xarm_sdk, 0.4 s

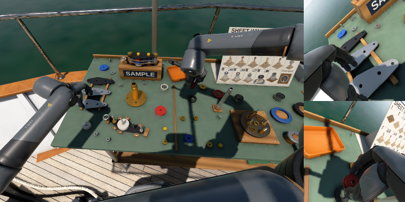R 553 -289 111, 0 0 -100, 61 -80 1, 30, tips 17 23 123, 25 68 124, 6 70 124, -14 43 57. L 590 246 53, -1 2 -100, -97 25 1, 68, tips 17 -4 123, 27 -89 125, 6 -89 125, -13 -40 67. Base. Head -10 54. Camera 123 -12 609, 58 -10 -81, -17 -99 0
right.set_servo_cartesian([552.6, -289.3, 110.8, 179.7, -0.1, 37.3])
right.set_gripper_position(262)
right.move_thumb(16.9, 22.8, 123.4)
right.move_index(25.5, 68.2, 124.2)
right.move_middle(5.6, 69.7, 124.2)
right.move_ring(-13.6, 42.9, 56.7)
left.set_servo_cartesian([589.7, 246.2, 52.8, 179.2, 0.7, -104.3])
left.set_gripper_position(605)
left.move_thumb(16.5, -4.1, 123.4)
left.move_index(27.4, -88.7, 124.7)
left.move_middle(5.6, -89.1, 124.7)
left.move_ring(-13.1, -40.5, 66.6)
base.move(0.0, 0.0, 0.0)
head.move(-9.9, 54.0)

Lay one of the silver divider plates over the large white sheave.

right.set_servo_cartesian([526.7, -188.6, 111.4, 179.9, -0.4, 44.7])
right.set_gripper_position(131)
right.move_thumb(18.5, 37.7, 120.3)
right.move_index(25.5, 61.5, 122.5)
right.move_middle(5.6, 63.0, 122.1)
right.move_ring(-13.5, 43.0, 56.8)
left.set_servo_cartesian([590.1, 246.3, 49.2, 179.3, 0.9, -104.2])
left.set_gripper_position(607)
left.move_thumb(16.6, -4.1, 123.4)
left.move_index(27.6, -88.8, 124.7)
left.move_middle(5.6, -89.4, 124.8)
left.move_ring(-13.1, -40.5, 66.5)
